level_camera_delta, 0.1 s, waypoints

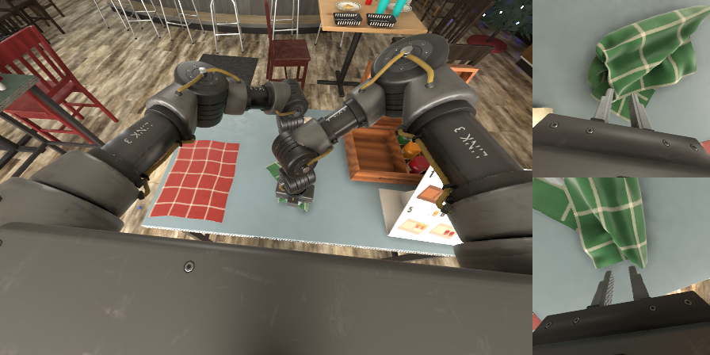R 98 592 244, 10 99 9, 97 -8 -24, 28. L 95 598 414, 11 99 -8, -69 2 -72, 28. Base. Head 6 60. Camera 658, 0 87 50, 100 0 0

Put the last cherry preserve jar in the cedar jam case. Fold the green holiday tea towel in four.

R492500501500503504500 L487502505498473505500 B500500501 E499500
